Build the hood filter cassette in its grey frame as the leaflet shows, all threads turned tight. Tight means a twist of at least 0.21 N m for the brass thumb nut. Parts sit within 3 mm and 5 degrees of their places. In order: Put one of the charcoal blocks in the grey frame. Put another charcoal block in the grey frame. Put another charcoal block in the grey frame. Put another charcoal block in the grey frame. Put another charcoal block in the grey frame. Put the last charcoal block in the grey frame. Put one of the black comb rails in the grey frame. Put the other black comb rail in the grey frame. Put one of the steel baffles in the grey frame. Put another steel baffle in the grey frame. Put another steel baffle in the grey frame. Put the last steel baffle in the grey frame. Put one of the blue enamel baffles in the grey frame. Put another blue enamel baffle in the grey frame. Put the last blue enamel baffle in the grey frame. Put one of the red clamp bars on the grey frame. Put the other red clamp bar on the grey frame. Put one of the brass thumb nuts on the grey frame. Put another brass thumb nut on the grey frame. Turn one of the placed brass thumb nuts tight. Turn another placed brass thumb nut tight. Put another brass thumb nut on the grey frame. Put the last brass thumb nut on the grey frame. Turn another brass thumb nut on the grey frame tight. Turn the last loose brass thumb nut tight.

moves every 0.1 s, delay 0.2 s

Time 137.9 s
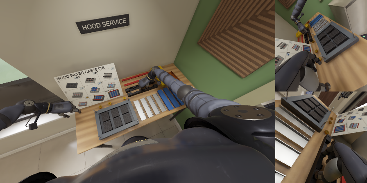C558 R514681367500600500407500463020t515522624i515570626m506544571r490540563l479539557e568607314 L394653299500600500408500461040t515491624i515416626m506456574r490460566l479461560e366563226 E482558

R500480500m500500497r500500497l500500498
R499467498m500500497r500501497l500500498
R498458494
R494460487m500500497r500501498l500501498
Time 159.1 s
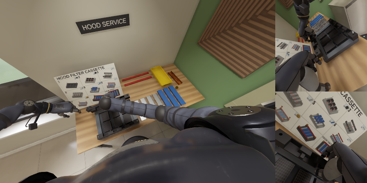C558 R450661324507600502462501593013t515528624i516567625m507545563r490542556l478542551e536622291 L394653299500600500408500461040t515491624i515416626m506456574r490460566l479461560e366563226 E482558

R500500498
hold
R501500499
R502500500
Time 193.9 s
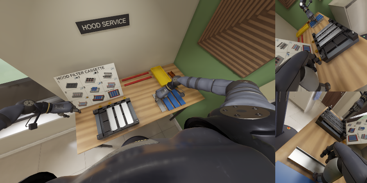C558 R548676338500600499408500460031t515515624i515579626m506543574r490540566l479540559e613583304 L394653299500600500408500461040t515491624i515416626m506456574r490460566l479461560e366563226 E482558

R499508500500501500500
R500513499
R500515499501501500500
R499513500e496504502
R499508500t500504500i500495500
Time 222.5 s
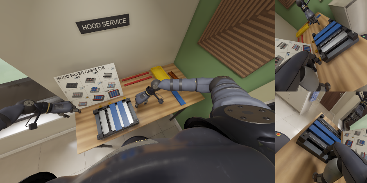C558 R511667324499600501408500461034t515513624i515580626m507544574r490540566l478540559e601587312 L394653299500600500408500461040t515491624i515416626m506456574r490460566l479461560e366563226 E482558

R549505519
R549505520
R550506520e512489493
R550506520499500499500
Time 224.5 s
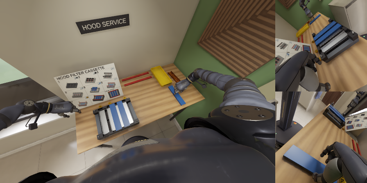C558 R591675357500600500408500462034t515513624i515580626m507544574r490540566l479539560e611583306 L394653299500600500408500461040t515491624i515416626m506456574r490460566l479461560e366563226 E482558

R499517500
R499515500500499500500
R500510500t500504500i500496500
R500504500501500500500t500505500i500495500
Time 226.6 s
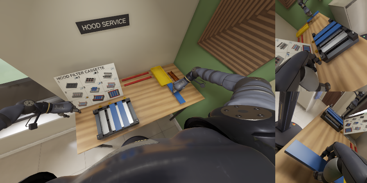C558 R582668353501600501408501461025t515519624i515573626m507544566r490540558l479539553e617577303 L394653299500600500408500461040t515491624i515416626m506456574r490460566l479461560e366563226 E482558

R449495479500500501500
R449495479
R448495479t500512498r500502499l500501499e493504507
R448494479e490505510
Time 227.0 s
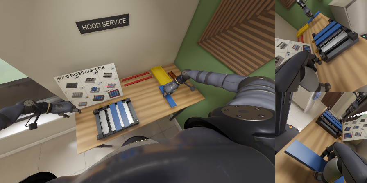C558 R562666345501600500408501461025t515519624i515573626m507544564r490541557l479540552e618576302 L394653299500600500408500461040t515491624i515416626m506456574r490460566l479461560e366563226 E482558

R449494479e488508511
R449495479e485511512
R449495479e481512514
R449495479e478513515
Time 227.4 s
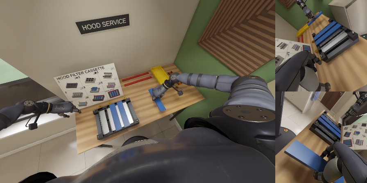C558 R537664334500600501408500461025t515519624i515573626m507545563r490543556l478542551e614578305 L394653299500600500408500461040t515491624i515416626m506456574r490460566l479461560e366563226 E482558

R449495479500500501500e475515515
R449494479e472515515
R449494479e469515515
R449495479e465516515
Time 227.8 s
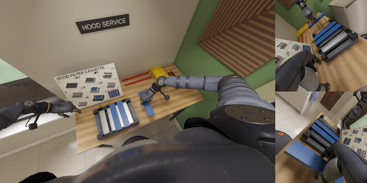C558 R517662326500600501408500461025t515519624i515573626m507545563r490543556l478542551e604584312 L394653299500600500408500461040t515491624i515416626m506456574r490460566l479461560e366563226 E482558

R449495479
R449494480501500500500
R449495479
R449495479
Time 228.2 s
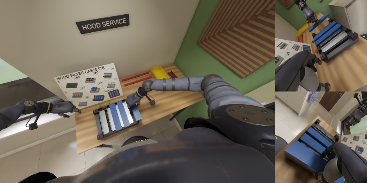C558 R492660315500600501408500461025t515519624i515573626m507545563r490543556l478542551e589591318 L394653299500600500408500461040t515491624i515416626m506456574r490460566l479461560e366563226 E482558

R449494479500500501500
R449494479
R450496479
R455499481
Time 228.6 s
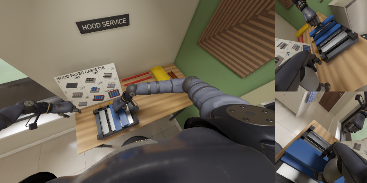C558 R469658306500600501408500461025t515519624i515573626m507545563r490543556l478542551e569598321 L394653299500600500408500461040t515491624i515416626m506456574r490460566l479461560e366563226 E482558

R463504484
R476514490
R488521495
R496520498e494505495
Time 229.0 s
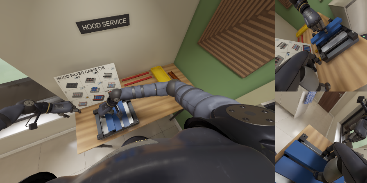C558 R451657298500600501408500461025t515519624i515573626m507545563r490543556l478542551e549603319 L394653299500600500408500461040t515491624i515416626m506456574r490460566l479461560e366563226 E482558

R500515500
R501508500
hold
hold
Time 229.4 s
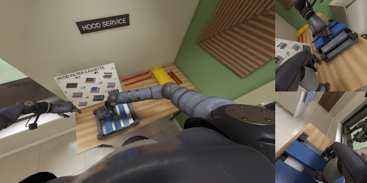C558 R446666296499600501408500461025t515519624i515573626m507545563r490543556l478542551e545605316 L394653299500600500408500461040t515491624i515416626m506456574r490460566l479461560e366563226 E482558

hold
R500500500501500501500
R500501501502500502500
R500503500502500502500
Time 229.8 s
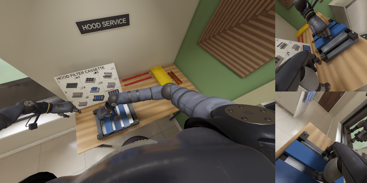C558 R446667296499600501408500461025t515519624i515573626m507545563r490543556l478542551e545606316 L394653299500600500408500461040t515491624i515416626m506456574r490460566l479461560e366563226 E482558

R501505499502500501500
R501505499
R501503499500500500500
R500503499499500499500
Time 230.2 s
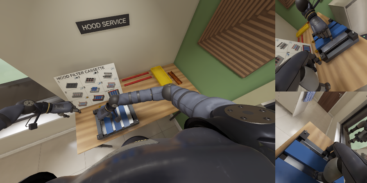C558 R446668296497600504408499461025t515519624i515573626m507545563r490543556l478542551e546607315 L394653299500600500408500461040t515491624i515416626m506456574r490460566l479461560e366563226 E482558

R500504500498500499500
R500504501497500499500
R500504501
R500504501499500500500
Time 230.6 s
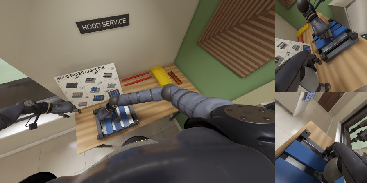C558 R446670296498600503408499461025t515519624i515573626m507545563r490543556l478542551e545607315 L394653299500600500408500461040t515491624i515416626m506456574r490460566l479461560e366563226 E482558

R500503500
hold
hold
R501498500
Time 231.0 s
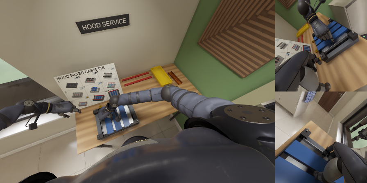C558 R446672296498600500408499461025t515519624i515573626m507545563r490543556l478542551e545607314 L394653299500600500408500461040t515491624i515416626m506456574r490460566l479461560e366563226 E482558

R501495500
R500492500500500499500
R500490500
R500491500
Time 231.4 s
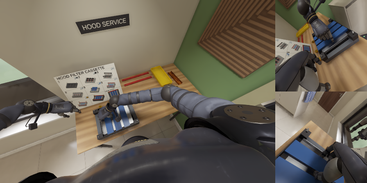C558 R446671296498600500408499461025t515519624i515573626m507545563r490543556l478542551e545607315 L394653299500600500408500461040t515491624i515416626m506456574r490460566l479461560e366563226 E482558

R500494500
hold
hold
R500497500
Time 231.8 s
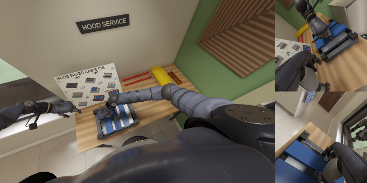C558 R446668296499600500408500461025t515519624i515573626m507545563r490543556l478542551e545606316 L394653299500600500408500461040t515491624i515416626m506456574r490460566l479461560e366563226 E482558

R500495500501500500500
hold
hold
R501499499
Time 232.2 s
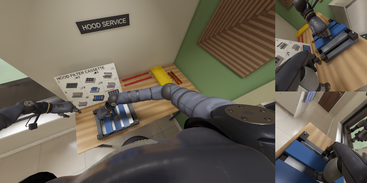C558 R446667296499600501408500461025t515519624i515573626m507545563r490543556l478542551e545606316 L394653299500600500408500461040t515491624i515416626m506456574r490460566l479461560e366563226 E482558

hold
hold
R500501500500500501500
R501502501501499502500
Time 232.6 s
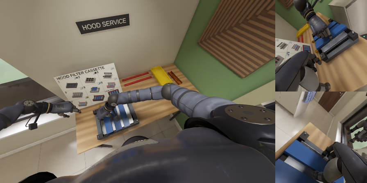C558 R446667296499600501408500461025t515519624i515573626m507545563r490543556l478542551e545606316 L394653299500600500408500461040t515491624i515416626m506456574r490460566l479461560e366563226 E482558

R501504500
R501505499501500501500
R501504499
R501503499
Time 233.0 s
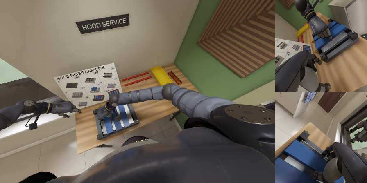C558 R446668296498600502408499460025t515519624i515573626m507545563r490543556l478542551e546606316 L394653299500600500408500461040t515491624i515416626m506456574r490460566l479461560e366563226 E482558

R500503499499500500500
R500504500498500499500
R500504501498500499500
R500504501498500499500
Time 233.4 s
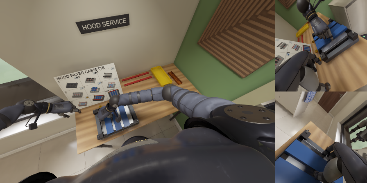C558 R446670296497600502408498460025t515519624i515573626m507545563r490543556l478542551e546607315 L394653299500600500408500461040t515491624i515416626m506456574r490460566l479461560e366563226 E482558

R500504500
R500503500
hold
hold
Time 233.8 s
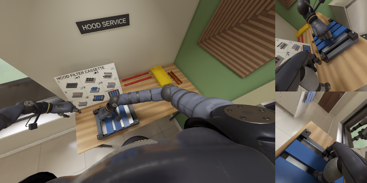C558 R446672296499600499408498461025t515519624i515573626m507545563r490543556l478542551e545607314 L394653299500600500408500461040t515491624i515416626m506456574r490460566l479461560e366563226 E482558

hold
R501500500t501506499i501494499
Rt499500500i500499500
R500500500500499500500t500498500i500501500
Rt500497500i500502500
R501500500t500496500i500503500
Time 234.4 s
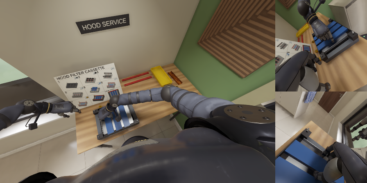C558 R446672296499600499408498460026t515518624i515574626m507545563r490543556l478542551e545607314 L394653299500600500408500461040t515491624i515416626m506456574r490460566l479461560e366563226 E482558

hold
hold
R501494500t500496500
R501487500t500495500
R501485501t500495500
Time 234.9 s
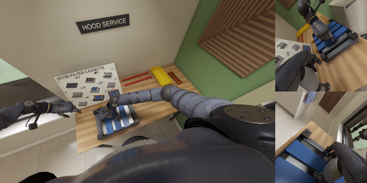C558 R446672296499600499409498460029t515517624i515577626m507545563r490543556l478542551e545607314 L394653299500600500408500461040t515491624i515416626m506456574r490460566l479461560e366563226 E482558

R500487500t500499500i500501500m500499503r500499502l500499501
R500492499t500503500m500500506r500497504l501498505
Rm500500506r500499505l500499504
Rm500500506r500499503l501498504
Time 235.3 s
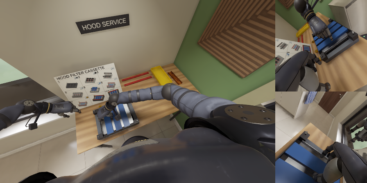C558 R446667296499600499408498460033t515512624i515577626m507544564r490543556l478541551e545606316 L394653299500600500408500461040t515491624i515416626m506456574r490460566l479461560e366563226 E482558

R500500500m499499505r500500502l501499504
Rr500500502l500500501
Rt500498501i500504501m500500502r500500502l500501500
Rt500489501i500513501m500500501r500500502
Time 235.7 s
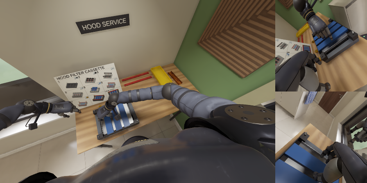C558 R446666296499600499408499460030t515516624i515578626m507544572r490541561l479539556e546605316 L394653299500600500408500461040t515491624i515416626m506456574r490460566l479461560e366563226 E482558

Rt500479500i500522499m500500501r500500502l500500501
Rt501477498i501522497r500500502l500500502
Rt500482498r500500502
Rt500491498l501500502
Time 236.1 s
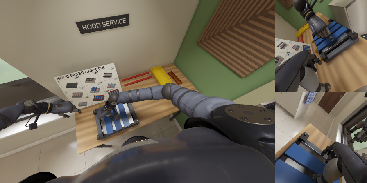C558 R446666296499600499408498460047t515505626i514591627m506543574r490541563l478540557e546605316 L394653299500600500408500461040t515491624i515416626m506456574r490460566l479461560e366563226 E482558

Rr500499501
Ri500501500
hold
hold
R505500506500503500500t500509501i500496501
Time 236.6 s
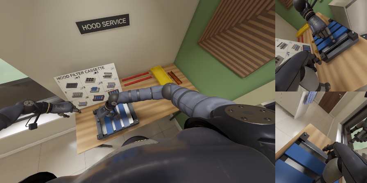C558 R446666296499600499408498460072t515488623i515606624m506543574r490540566l479539559e546606316 L394653299500600500408500461040t515491624i515416626m506456574r490460566l479461560e366563226 E482558

R512500514500507500500t500516501i500489502
R522500525500512500500t500516498i500489502
R530500534500515500500t500513492i500486496
R534499538500517501500t501513484i500489492
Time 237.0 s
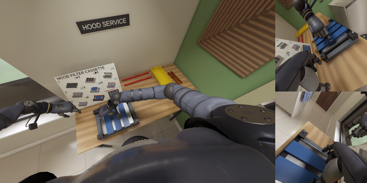C558 R449666299499600499407499464061t515496624i515600625m506543574r490540566l479539559e549606317 L394653299500600500408500461040t515491624i515416626m506456574r490460566l479461560e367563226 E482558

R534500538500518500500t501509485i500489485e537494501
R533500538500518500500t501511490i501490486
R533499539500518500500t500504496i501490490
R533500539500518500500t500504499i500497496
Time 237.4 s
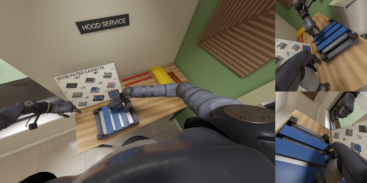C558 R464666317498600500400498492032t516515608i516581614m506543574r490540566l479539559e564604317 L394653299500600500408500461040t515491624i515416626m506456574r490460566l479461560e366563226 E482558

R533500539500517500500t500502500i500496499
R534501538500517500500t500501500i500498500
R534500539501518500500t500503499i501496499m500500498r500500498l500500498
R534500539501518500500t500499500i500499500m500500501r500500501l500499500
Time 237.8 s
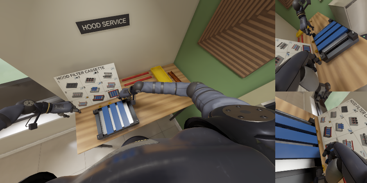C558 R477666332498600500401498516024t516520606i516575607m506543574r490540566l479539559e578602315 L394653299500600500408500461040t515491624i515416626m506456574r490460566l479461560e366563226 E482558

R534500538500518500500t500501500i500497500m500500499r500500499
R533500538500518500500t500498500i500499500m500500501r500500501l500500501
R533501539500518500500t500503499i500497499m500500499r500500499l500501499
R531501539501518500500t501500500i500502500m500500501r500500501l500500501
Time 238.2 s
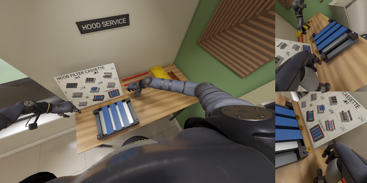C558 R493666352498600501411497546021t516521606i517571607m506543573r490540565l479539559e587600313 L394653299500600500408500461040t515491624i515416626m506456574r490460566l479461560e366563226 E482558

R528502539501518500500t500500501
R521505540500518500500t500499501e495500503
R513508540500517500500
R505512541501517500500
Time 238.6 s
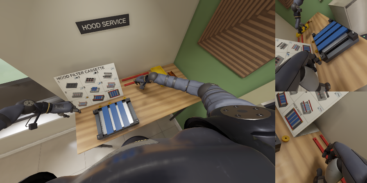C558 R505667367498600502425497566021t517522606i517572607m506543574r490540566l478539560e591599311 L394653299500600500408500461040t515491624i515416626m506456574r490460566l479461560e366563226 E482558

R497515541501518500500
R490517540501517500500
R487517537501516500500
R488513527501512499500
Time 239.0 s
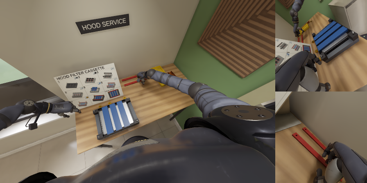C558 R508672386498600502445497583022t517521607i517572607m506543574r490540566l478539560e581602314 L394653299500600500408500461040t515491624i515416626m506456574r490460566l479461560e366563226 E482558

R491508516501507499500
R496503508501503500500
hold
hold
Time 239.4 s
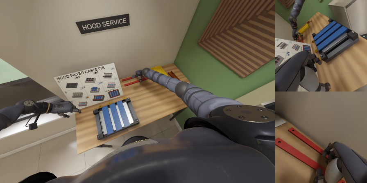C558 R503678398498600503461497592022t517521607i517572607m506543574r490540566l478539560e565604317 L394653299500600500408500461040t515491624i515416626m506456574r490460566l479461560e367563226 E482558

R499500499
hold
hold
hold
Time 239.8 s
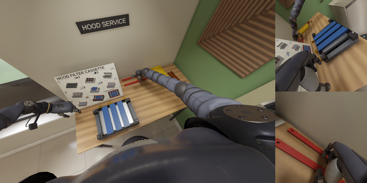C558 R503678398498600503462496592022t517521607i517572607m506543574r490540566l478539560e564604317 L394653299500600500408500461040t515491624i515416626m506456574r490460566l479461560e366563226 E482558

R500500500
R500500500
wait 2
R500504501
R500509501
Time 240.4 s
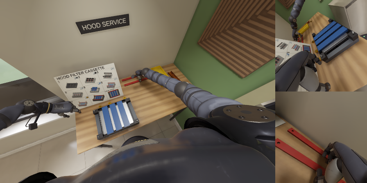C558 R503678398498600503462496592022t517521607i517572607m506543574r490540566l478539560e563604317 L394653299500600500408500461040t515491624i515416626m506456574r490460566l479461560e366563226 E482558

R500515501500500499500
R501519500
R500518500500500500500
R500515500
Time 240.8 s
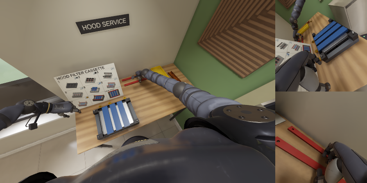C558 R503681399498600503462496592022t517521607i517572607m506543574r490540566l478539560e560605317 L394653299500600500408500461040t515491624i515416626m506456574r490460566l479461560e366563226 E482558

R500510500
R500506500t500504500i500496501
Rt501505500
Ri500495500
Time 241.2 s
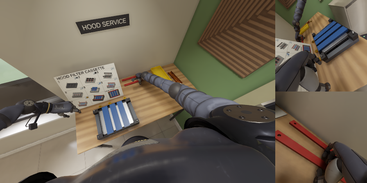C558 R503688399499600503462497592022t516521606i517572607m506543574r490540566l478539560e555606317 L394653299500600500408500461040t515491624i515416626m506456574r490460566l479461560e366563226 E482558

Ri501495500
Ri501495500
Rt501502500i501495500
Rt500503500i500495500
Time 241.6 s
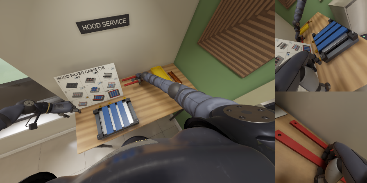C558 R503689399499600503462497592015t517525606i517567608m506543574r490540566l478539560e555606317 L394653299500600500408500461040t515491624i515416626m506456574r490460566l479461560e366563227 E482558

R501502500500501500500t500504500i500495500
Rt500499500i500495500
Rt500501500i500499499l501500499
R501502499t501503499i501497498m500500497r500500497l501501498
